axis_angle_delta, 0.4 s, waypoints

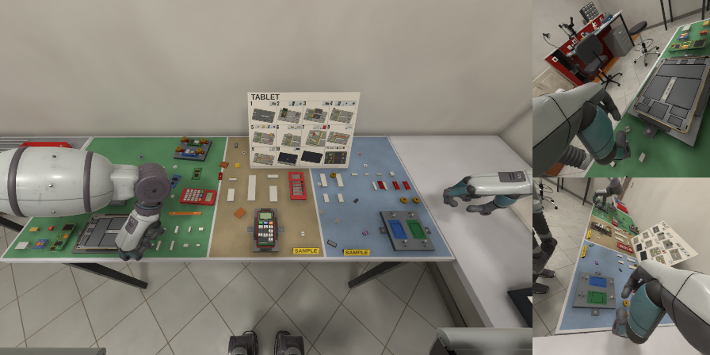R 414 -578 136, 1 0 -100, 43 90 1, 12, tips 24 35 133, 26 80 135, 9 54 93. L 337 372 27, 0 0 -100, 85 -53 0, 12, tips 24 -35 133, 26 -81 135, 8 -54 92. Base. Head 0 53. Camera 122 0 666, 60 0 -80, 0 -100 0

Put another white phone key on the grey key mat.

right position: 0.0 0.0 0.0; thumb: 0.0 0.1 0.0; index: 0.0 -0.1 0.0; middle: 0.0 0.0 0.0
left position: 0.3 0.6 -2.3; rotation: 0.28 -0.41 -0.87 0.3; gripper: 0.6; thumb: 0.0 -0.4 0.0; index: 0.1 0.8 0.0; middle: 0.0 0.0 0.0
